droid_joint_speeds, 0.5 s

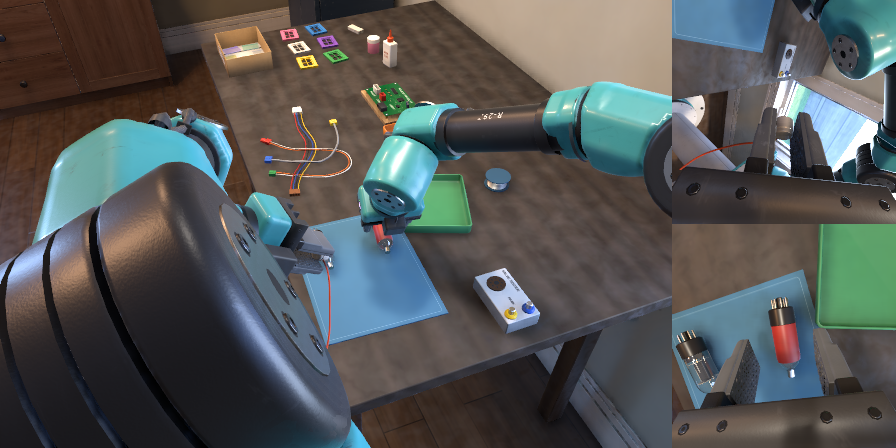R joints -12 68 55 130 -43 55, 838 -19 67, 48 -14 -86, -26 -97 1, 54. L joints 0 39 83 38 61 -16, 667 165 227, 4 -79 -61, 6 -61 79, 17. Camera 222 302 708, 68 -26 -69, -39 -92 -4

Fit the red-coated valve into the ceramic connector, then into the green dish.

[0.03, 0.07, -0.03, -0.03, 0.06, 0.03, 0.43, 0.00, 0.00, 0.00, 0.00, 0.00, 0.00, 1.00]
